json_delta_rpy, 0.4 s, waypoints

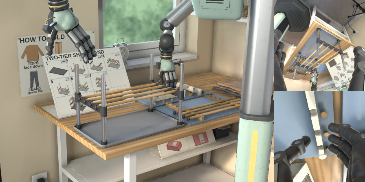R 336 -462 80, -2 3 -100, -74 68 3, 32, tips 0 -26 144, 23 24 146, 0 24 146, -23 24 146. L 461 361 404, -4 -26 -96, 99 -14 0, 126, tips 0 76 145, 23 -74 147, 0 -74 147, -23 -74 147. Base. Camera -114 1518 666, 28 -92 -29, -96 -29 1

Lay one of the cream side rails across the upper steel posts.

{"right": {"position": {"x": -3.6, "y": -8.4, "z": -8.1}, "rotation": {"roll": -1.7, "pitch": -0.9, "yaw": 4.7}, "thumb": {"thumb_x": 0.0, "thumb_y": -0.4, "thumb_z": 0.0}, "index": {"index_x": 0.0, "index_y": -0.8, "index_z": -0.1}, "middle": {"middle_x": 0.0, "middle_y": -0.3, "middle_z": 0.0}, "ring": {"ring_x": 0.0, "ring_y": -0.4, "ring_z": -0.1}}, "left": {"position": {"x": -0.2, "y": -0.2, "z": 0.2}}}
